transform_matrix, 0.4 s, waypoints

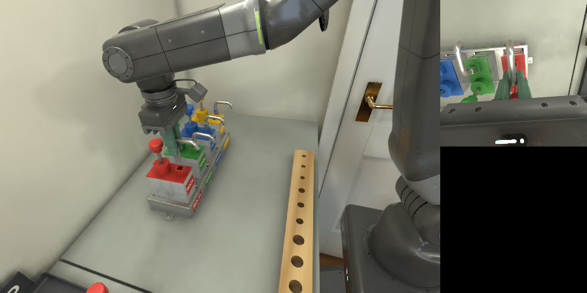R 594 21 200, -4 0 -100, -1 100 0, 11. Base. Camera 342 376 516, 29 -74 -61, -95 -32 -7
matrix: -0.999 -0.014 -0.035 0.594 -0.014 1.000 0.003 0.021 0.035 0.003 -0.999 0.200; gripper: 0.011
base: 0.000 0.000 0.000

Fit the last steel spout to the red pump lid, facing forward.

matrix: -0.999 -0.024 -0.031 0.594 -0.025 1.000 0.006 0.020 0.031 0.007 -0.999 0.191; gripper: 0.000
